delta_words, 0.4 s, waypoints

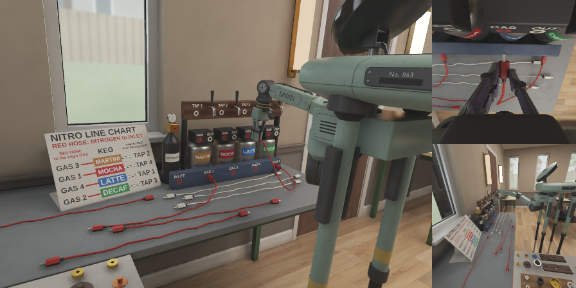R 222 307 1361, -7 99 11, 86 0 51, 19. Base. Camera 1271, 1 25 97, 100 -5 0

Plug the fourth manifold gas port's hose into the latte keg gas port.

R left 12 down 1 away 15 cw 1 close 19 B500500500
